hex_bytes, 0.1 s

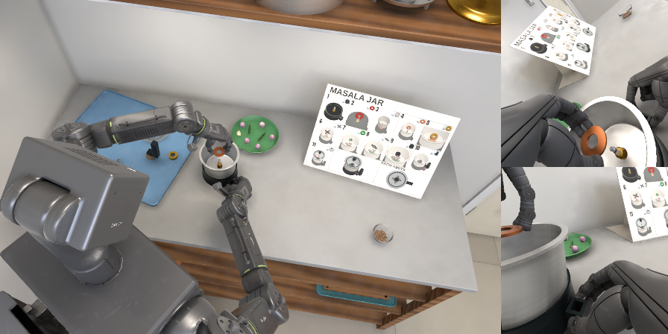R -10 1058 626, -42 71 56, 80 0 60, 16, tips 13 24 104, 20 52 105, 5 52 105, -8 36 47, -18 35 43. L -58 954 691, -1 100 2, -96 -1 -28, 31, tips 13 -17 104, 21 -62 106, 5 -60 105, -8 -36 47, -18 -35 43. Base. Camera 1082, 4 83 55, 100 -5 0

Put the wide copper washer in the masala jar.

800800800800800800FC18008008008008008008008008008008008008008008008098008AC800800800CD4800800800800800800800800800800800800800800800800800800
